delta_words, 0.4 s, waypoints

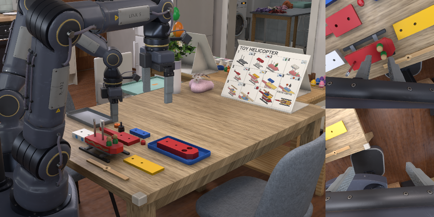R -16 336 1124, 0 100 0, 50 0 -87, 110. L -180 538 1495, -1 100 0, 26 0 -97, 34. Base. Camera 693, 0 32 95, 100 0 0

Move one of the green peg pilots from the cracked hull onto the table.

R right 0 L right 1 down 81 tipaway 0 B500500500
